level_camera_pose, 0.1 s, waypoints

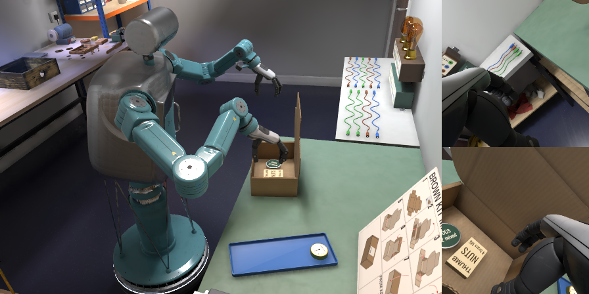R 107 704 1044, 1 100 0, 99 -1 -10, 67, tips 15 5 125, 22 88 126, 4 88 125. L 155 679 1531, 0 100 0, -95 0 30, 66, tips 15 -6 124, 21 -87 125, 4 -87 125. Base. Camera 1582, -4 52 85, 100 8 0
R527676511501600500599499490067t500500500i500500500m500500500 L539670633500600500405500530066t500500500i500500500m500500500 B500500500

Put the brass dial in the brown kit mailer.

R523676498500600500598500481068m500501500
